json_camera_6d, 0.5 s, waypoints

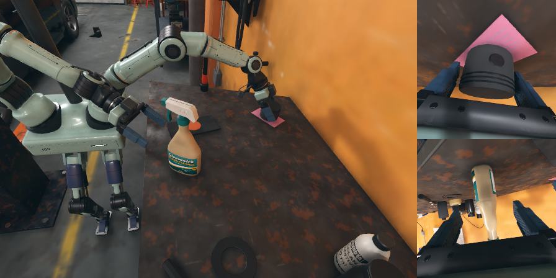R -169 -22 649, 80 59 13, 35 -63 69, 94. L 274 -118 913, 50 74 46, 31 -65 70, 94. Camera 559, 6 -72 -69
{"right": {"position": [-0.169, -0.022, 0.649], "rotation": [-0.488, 0.508, 0.710, 0.355, -0.628, 0.693], "gripper": 0.094}, "left": {"position": [0.274, -0.118, 0.913], "rotation": [-0.807, 0.206, 0.553, 0.312, -0.645, 0.697], "gripper": 0.094}}

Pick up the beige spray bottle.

{"right": {"position": [-0.127, 0.011, 0.656], "rotation": [-0.488, 0.508, 0.710, 0.355, -0.628, 0.693], "gripper": 0.094}, "left": {"position": [0.249, -0.160, 0.885], "rotation": [-0.808, 0.205, 0.552, 0.313, -0.645, 0.697], "gripper": 0.094}}
